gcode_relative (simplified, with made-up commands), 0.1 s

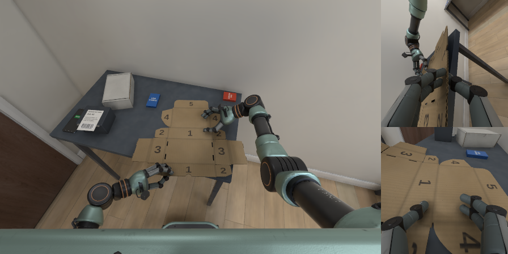R 600 -75 801, 5 82 -57, 99 1 11, 60, tips 0 -40 145, 12 37 146, -12 37 146. L 343 84 822, 44 -84 -31, -56 2 -83, 0, tips 0 8 145, 12 -4 145, -12 -9 146. Base. Head 0 55. Camera 122 0 1445, 57 0 -82, 0 -100 0

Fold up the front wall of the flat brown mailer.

T1 G91 G1 X0.0 Y0.0 Z0.0 A0.0 B0.0 C0.0 S59.5
T2 G91 G1 X4.9 Y0.0 Z12.5 A-0.3 B4.5 C0.0 S0.0
